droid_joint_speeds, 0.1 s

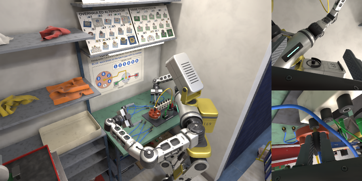R joints 76 110 -104 99 -41 82 62, 210 -425 111, -1 76 -65, -100 -1 1, 14. L joints 82 33 -76 77 -16 92 -130, 388 38 345, -69 -71 -13, 41 -53 74, 110. Torso joints 409. Base. Camera 342 911 1043, 4 -86 -52, -100 -5 -1

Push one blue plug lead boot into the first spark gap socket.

[-0.03, -0.03, -0.02, 0.03, -0.05, -0.10, 0.02, 1.00, 0.00, 0.00, 0.00, 0.00, 0.00, 0.00, 0.00, 0.00, 0.000, 0.000, 0.000, 0.00]
